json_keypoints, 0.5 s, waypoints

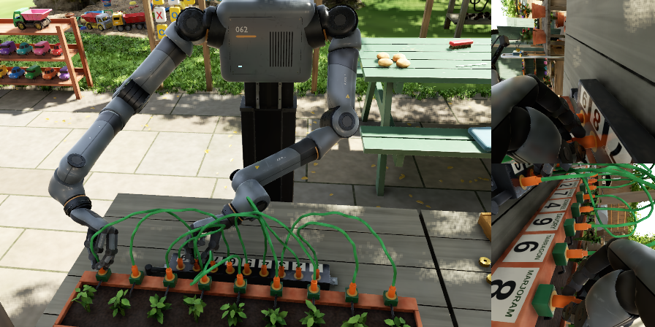R 685 -368 130, 72 3 -69, 9 99 13, 1, tips 15 41 122, 25 62 126, 6 55 124, -14 43 56. L 587 -151 55, 71 -23 -67, 23 97 -9, 3, tips 15 -37 123, 24 -57 125, 6 -56 125, -14 -43 57. Base. Camera 1343 85 879, -82 -10 -56, -10 99 -4
{"right": {"points": [598.3, -371.3, 213.4, 683.7, -378.6, 128.7, 685.6, -357.6, 131.6], "thumb": [14.7, 40.6, 122.5], "index": [24.9, 62.2, 125.5], "middle": [5.6, 54.6, 124.2], "ring": [-13.6, 43.1, 56.3]}, "left": {"points": [502.7, -123.3, 135.8, 590.0, -139.5, 54.3, 584.7, -161.8, 56.3], "thumb": [14.7, -36.8, 122.8], "index": [24.4, -56.6, 124.6], "middle": [5.6, -56.0, 124.8], "ring": [-13.5, -42.8, 56.7]}, "base": [0.0, 0.0, 0.000]}

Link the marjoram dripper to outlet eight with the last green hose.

{"right": {"points": [600.6, -368.4, 217.3, 684.2, -376.8, 131.0, 686.2, -357.0, 133.4], "thumb": [23.2, 80.0, 98.3], "index": [22.7, 34.6, 113.2], "middle": [5.6, 34.4, 112.3], "ring": [-13.5, 43.1, 56.2]}, "left": {"points": [505.4, -125.2, 140.7, 590.6, -140.2, 56.9, 586.1, -159.6, 58.2], "thumb": [23.0, -77.5, 99.2], "index": [22.4, -32.8, 112.7], "middle": [5.6, -33.4, 111.4], "ring": [-13.4, -42.5, 56.7]}}
